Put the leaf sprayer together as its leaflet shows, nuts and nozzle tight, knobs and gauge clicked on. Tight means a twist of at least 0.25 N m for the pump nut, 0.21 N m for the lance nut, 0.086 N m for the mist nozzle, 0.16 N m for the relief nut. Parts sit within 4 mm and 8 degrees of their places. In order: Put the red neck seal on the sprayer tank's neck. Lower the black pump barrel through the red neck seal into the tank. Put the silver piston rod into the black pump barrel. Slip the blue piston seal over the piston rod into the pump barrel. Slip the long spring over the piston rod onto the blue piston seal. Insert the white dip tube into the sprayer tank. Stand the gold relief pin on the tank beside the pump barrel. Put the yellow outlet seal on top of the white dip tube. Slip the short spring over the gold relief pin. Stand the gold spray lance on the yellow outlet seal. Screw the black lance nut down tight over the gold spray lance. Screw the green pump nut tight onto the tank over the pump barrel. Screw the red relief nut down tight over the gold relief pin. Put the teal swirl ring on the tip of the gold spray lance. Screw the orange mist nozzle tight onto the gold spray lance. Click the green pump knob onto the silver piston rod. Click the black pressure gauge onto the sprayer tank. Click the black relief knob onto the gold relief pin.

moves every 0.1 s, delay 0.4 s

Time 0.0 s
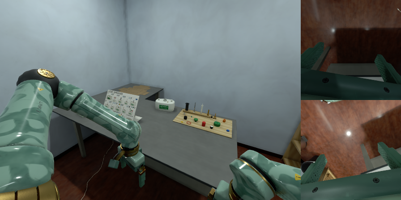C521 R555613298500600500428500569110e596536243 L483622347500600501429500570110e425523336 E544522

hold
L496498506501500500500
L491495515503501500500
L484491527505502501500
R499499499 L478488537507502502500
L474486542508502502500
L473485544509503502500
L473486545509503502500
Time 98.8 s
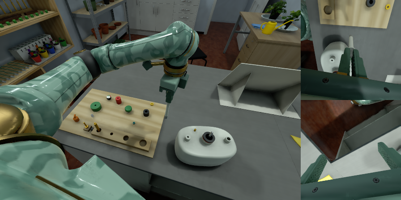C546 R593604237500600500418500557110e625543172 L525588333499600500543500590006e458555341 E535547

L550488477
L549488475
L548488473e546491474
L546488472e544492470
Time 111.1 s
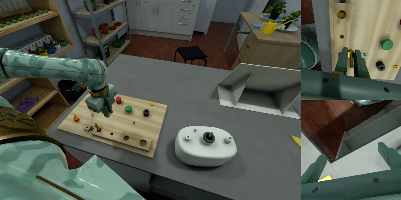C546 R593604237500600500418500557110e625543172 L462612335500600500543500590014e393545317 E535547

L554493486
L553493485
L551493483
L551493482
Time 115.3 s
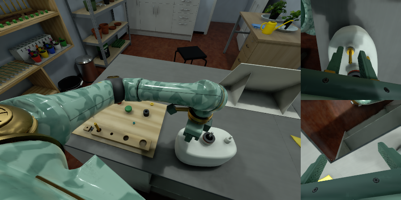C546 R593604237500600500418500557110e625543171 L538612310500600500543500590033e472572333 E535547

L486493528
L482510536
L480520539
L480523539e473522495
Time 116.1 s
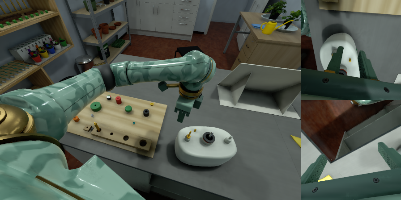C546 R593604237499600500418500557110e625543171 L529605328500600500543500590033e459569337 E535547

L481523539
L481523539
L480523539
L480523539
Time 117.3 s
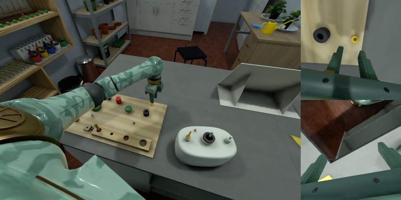C546 R593604237500600500418500557110e625543171 L504636377500600499543501590033e450581330 E535547

hold
hold
hold
hold
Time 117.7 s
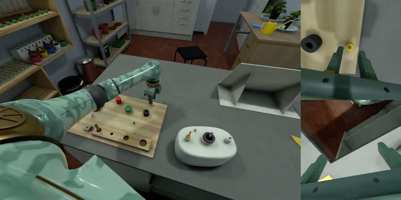C546 R593604237500600500418500557110e625543171 L504641378500600500543500590033e450582330 E535547

L499505498
L498510497
L498513498
L499513499
L499509500
L500505500
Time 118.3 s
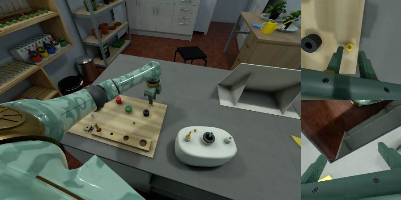C546 R593604237500600500418500557110e625543171 L503643378500600500543500590033e450583329 E535547

hold
hold
hold
L499501500
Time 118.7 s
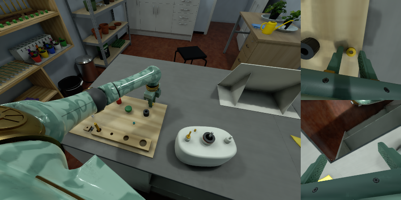C546 R593604237500600500418500557110e625543171 L503647378500600500543500590033e451584328 E535547

L499502500
hold
hold
L499501500
L499499500
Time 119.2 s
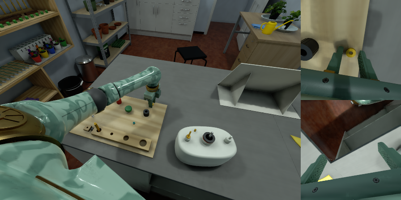C546 R593604237500600500418500557110e625543172 L503647378500600500543500590033e451585328 E535547

hold
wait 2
L500499500500500500485
hold
hold
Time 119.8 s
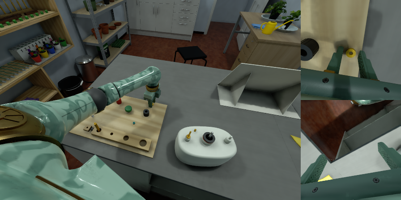C546 R593604237500600500418500557110e625543171 L503647378500600500543500590033e451585328 E535547

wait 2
L500498499
L500496499
L499492500
L500488500
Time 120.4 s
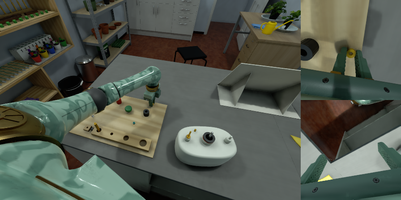C546 R593604237500600500418500557110e625543171 L503647378500600500543500590019e451584328 E535547

L504484496
L509480491
L519479481
L528480473e511502499
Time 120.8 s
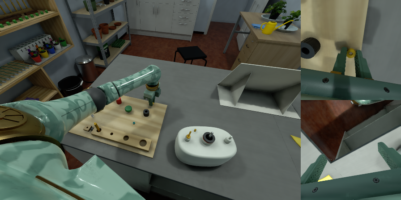C546 R593604237500600500418500557110e625543171 L503644378500600501543500590018e450584329 E535547

L533479468
L535479467
L535479466
L534479466
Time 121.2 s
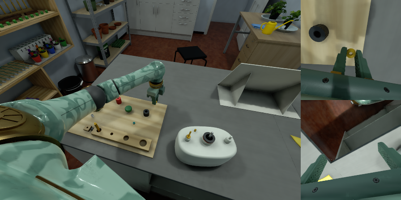C546 R593604237500600500418500557110e625543171 L511635370500600501543499590018e452583329 E535547

L534479467
L535479468
L535478467
L534478467e530490498
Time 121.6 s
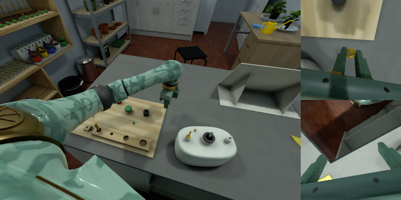C546 R593604237500600500418500557110e625543171 L526626356500600501543500590018e460582330 E535547

L534479467e532489496
L534479467e533487495
L534479467
L534479467
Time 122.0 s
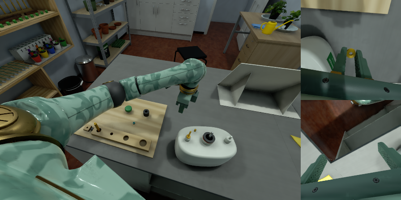C546 R593604237500600500418500557110e625543171 L541617342500600500543500590018e472577330 E535547

L534479467
L534480467
L535484466e535487479
L534490467e534492474
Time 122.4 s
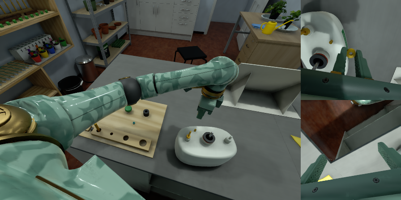C546 R593604237500600500418500557110e625543171 L557608327499600500543500590018e487570327 E535547

L529503472
L521516481
L510519491
L502516497
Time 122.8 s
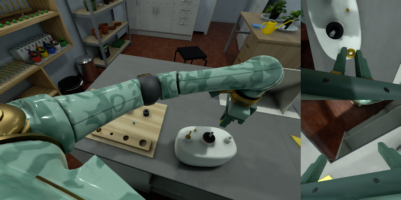C546 R593604237500600500418500557110e625543172 L572601313499600500543501590018e503564318 E535547

L500509500
hold
hold
hold
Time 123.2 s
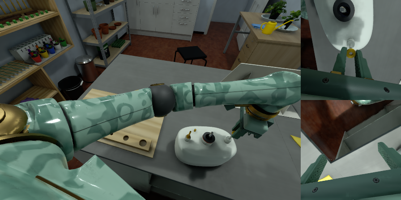C546 R593604237500600500418500557110e625543171 L578608308499600500543501590018e507567312 E535547

L496502500
L494503500
L496503500
L499503500
L501505500
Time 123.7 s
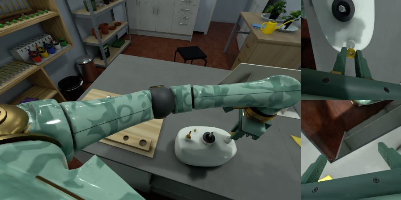C546 R593604237499600500418500557110e625543171 L578609308500600500543500590018e507568312 E535547

L502507500
L501505499
hold
hold
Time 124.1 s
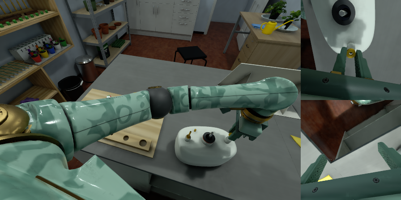C546 R593604237499600500418500557110e625543171 L576611308500600500543500590018e506569312 E535547

hold
L499504500
L499508500
L499508500
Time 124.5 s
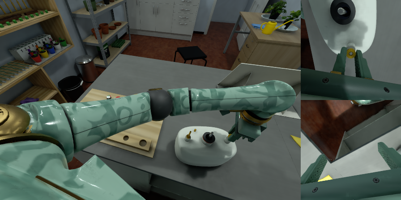C546 R593604237499600500418500557110e625543171 L577613308500600500543500590019e506570311 E535547

L499505500
L499502500
hold
hold
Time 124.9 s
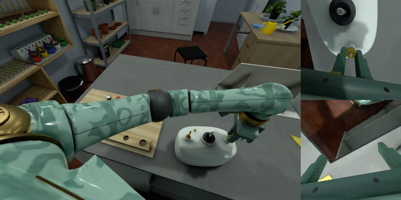C546 R593604237499600500418500557110e625543171 L577615308500600500543500590019e506571311 E535547

L499500500500500500509
hold
hold
hold
L500497500
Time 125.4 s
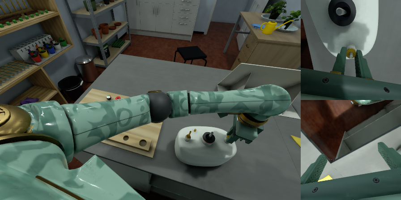C546 R593604237499600500418500557110e625543172 L577616308500600500543500590024e505571311 E535547

L500494500
L500488499
L499481499
L494476502
L484474505500502500500
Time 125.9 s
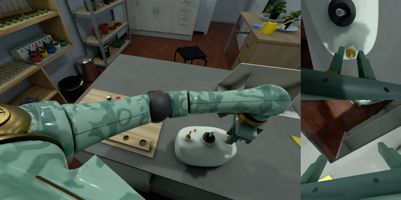C546 R593604237499600500418500557110e625543171 L577615308500600500543500590028e506571311 E535547

L471475509500503500500
L458480513500504500500
L450487516500505501500e458497533
L447496516499505501500e455502528
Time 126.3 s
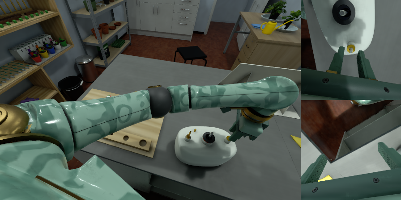C546 R593604237499600500418500557110e624543172 L575607309500600500544500590028e503567316 E535547

L447501516499504501500e452504524
L446503517499504502500e450504520
L446506517500505502500e449505515
L447510516500505501500e447509509
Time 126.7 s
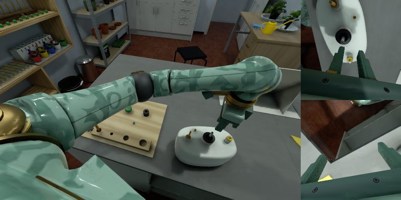C546 R593604237499600500418500557110e625543171 L557599314501600501549499587028e486566329 E535547

L447513515499504501500e446512504
L448514515499504501500e447512499
L449514516500505501500e447511495
L448514516500505501500e445509490
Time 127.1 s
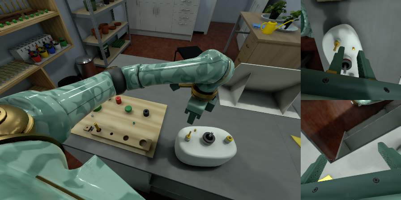C546 R593604237499600500418499557110e625543171 L534601321501600501555499583028e464569336 E535547

L447514516500504501500e446508486
L447513516500504501500e447506482
L448514516500505501500
L449514516500505501500
